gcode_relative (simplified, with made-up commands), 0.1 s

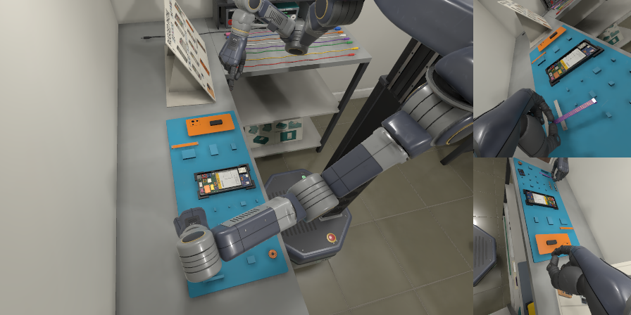R 334 -299 930, -14 -13 -98, 69 70 -19, 0, tips 33 78 94, 28 109 121, 5 40 64, -10 37 59, -22 38 55. L 557 216 840, 0 3 -100, -7 100 3, 0, tips 18 -35 106, 19 -54 108, 6 -44 69, -10 -41 62, -21 -40 55. Base. Camera 553 447 1518, -18 -55 -82, -97 24 5

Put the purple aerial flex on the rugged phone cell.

T2 G91 G1 X-9.3 Y-19.4 Z-0.3 A0.6 B-0.2 C0.0 S0.0
